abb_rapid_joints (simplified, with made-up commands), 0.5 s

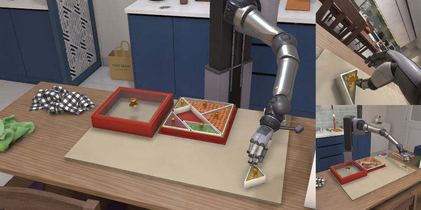R joints 77 0 -73 57 39 -19 60, 555 -555 90, 8 -35 -93, 21 -91 36, 43, tips 12 11 104, 20 67 105, 5 67 105, -8 34 55. Torso joints 801. Base. Camera 1122 -1307 852, -71 48 -51, 59 81 -6
MoveAbsJ [77.5,0.2,-73.1,56.8,39.4,-19.0,60.1], v10, fine, tool0;
g_MoveTo 43.1;
Set_thumb [12.2,11.4,104.3];
Set_index [19.8,67.2,105.2];
Set_middle [4.8,67.0,105.1];
Set_ring [-8.4,33.9,55.5];
Set_torso [800.5];
Set_base [0.0,0.0,0.0];

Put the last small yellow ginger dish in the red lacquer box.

MoveAbsJ [78.3,0.0,-71.9,57.8,37.8,-18.1,60.5], v10, fine, tool0;
g_MoveTo 43.5;
Set_thumb [12.3,10.7,104.2];
Set_index [19.8,67.2,105.1];
Set_middle [4.8,67.1,105.1];
Set_ring [-8.3,33.8,55.3];
Set_base [0.0,-0.1,0.0];
